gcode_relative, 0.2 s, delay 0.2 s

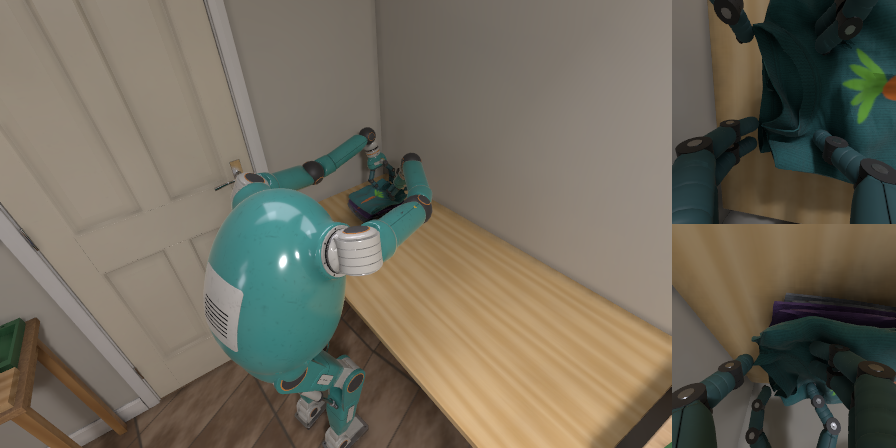R 681 113 836, 26 46 -85, -95 29 -14, 57, tips 0 -41 145, 12 34 147, -12 34 147. L 709 214 837, 14 -23 -96, -94 28 -21, 57, tips 0 39 146, 12 -34 148, -12 -36 147. Base. Camera -355 -696 1654, 51 63 -59, 71 -70 -12

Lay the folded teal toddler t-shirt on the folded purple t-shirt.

T1 G91 G1 X2.6 Y-0.6 Z1.4 A-0.5 B-0.8 C0.0 S77.3
T2 G91 G1 X2.9 Y-0.9 Z1.6 A0.0 B-0.5 C0.0 S81.8
